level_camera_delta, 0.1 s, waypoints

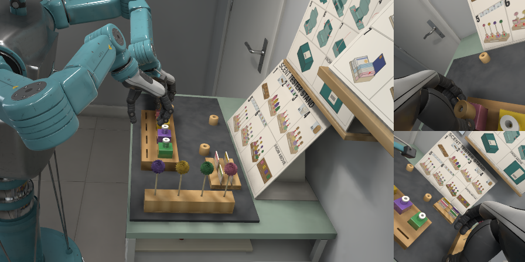R -59 502 861, 0 100 -1, 98 0 17, 50, tips 15 14 124, 24 79 125, 7 79 125. L -33 619 1178, 0 100 -1, -56 -1 -83, 34, tips 16 -22 124, 23 -71 125, 6 -72 125. Base. Camera 715, 7 52 85, 99 -13 0

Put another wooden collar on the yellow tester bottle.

R499500500500500500501t500500500i500500500m500500500 L500499500501419500499t500500500i500500500m500500500 B500500500
